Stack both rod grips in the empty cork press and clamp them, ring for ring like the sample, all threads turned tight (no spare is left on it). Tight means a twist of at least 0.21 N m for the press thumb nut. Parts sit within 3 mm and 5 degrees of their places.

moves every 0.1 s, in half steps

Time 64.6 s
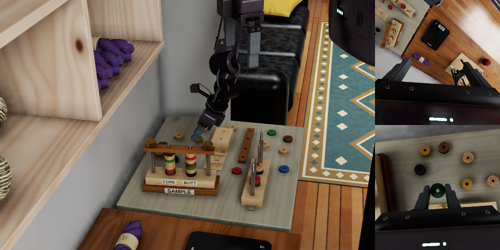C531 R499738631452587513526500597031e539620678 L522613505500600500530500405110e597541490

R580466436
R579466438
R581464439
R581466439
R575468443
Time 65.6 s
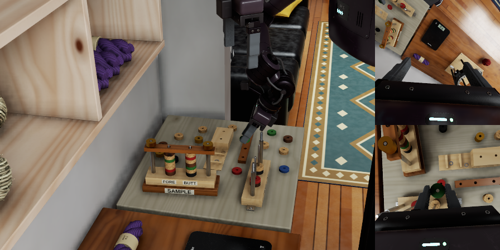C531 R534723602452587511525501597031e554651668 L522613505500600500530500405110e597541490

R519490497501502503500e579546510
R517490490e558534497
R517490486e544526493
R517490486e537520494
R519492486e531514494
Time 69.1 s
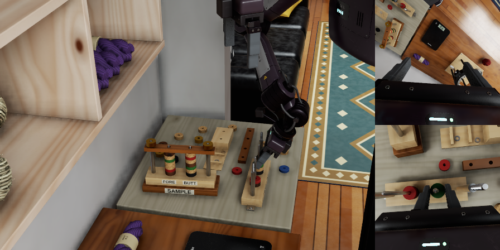C531 R544742596452587513526499597031e545650656 L522613505500600500530500405110e597541490

hold
hold
hold
hold
Re505500513
Re512500527
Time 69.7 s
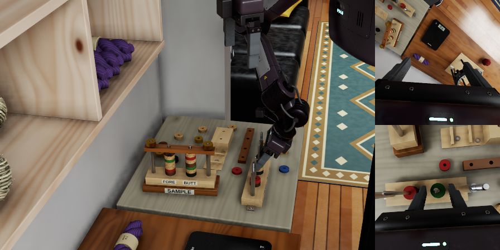C531 R544742596452587513526499597046e546650656 L522613505500600500530500405110e597541490

Re515500530
Re515502526
Re512500523
Re511500520
Re510500517
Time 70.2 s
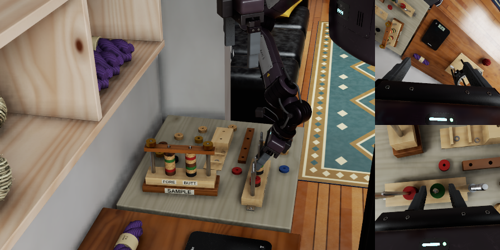C531 R544742596452587514526499597046e550651663 L522613505500600500530500405110e597540490

Re509500515
Re510500513
Re511504509
Re512506507
Re513508506
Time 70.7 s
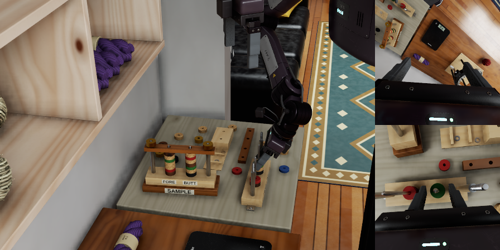C531 R544742596452587513526499597046e554652666 L522613505500600500530500405110e597541490

Re514508502
Re515512500
Re516514498
Re519516495
R503498499e522516494
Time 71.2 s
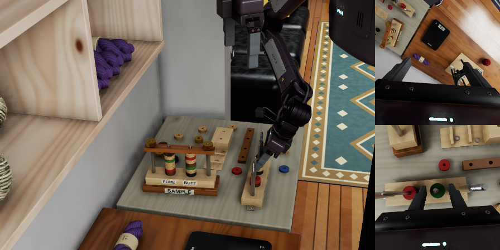C531 R544742596452587513526499597046e558655667 L522613505500600500530500405110e597541490

Re525518493
R513494499499500502500e512514488
R536488498e482504477
R554484510
R568490540
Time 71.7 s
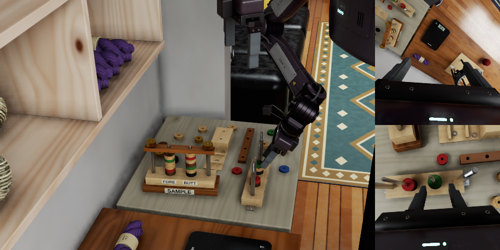C531 R551740597452587513525500597046e555656662 L522613505500600500530500405110e597541490

R565498571
R550506596
R530512607
R509516611e536470589
R493518608e563462616
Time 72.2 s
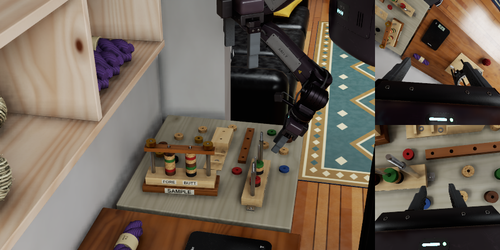C531 R560742621452587513526500597046e551647669 L522613505500600500530500405110e597541490

R479518604e568446616
R476514587e546444585
R480510563
R487506536
hold
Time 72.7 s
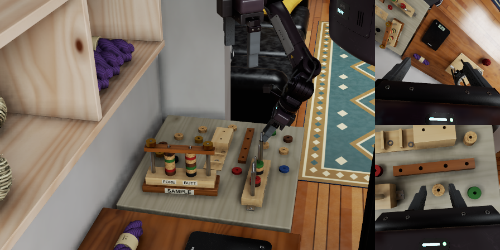C531 R555746642452587513526500597046e561636689 L522613505500600500530500405110e597541490

R502498501
hold
hold
hold
hold
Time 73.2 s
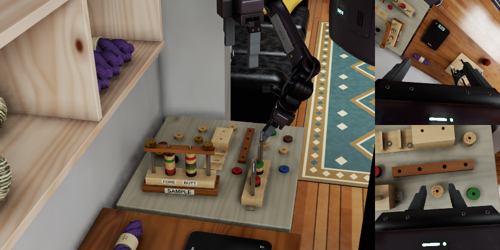C531 R555746642452587513526500597046e562636689 L522613505500600500530500405110e597541490

R501498498
hold
R501498498
hold
hold
R503520497
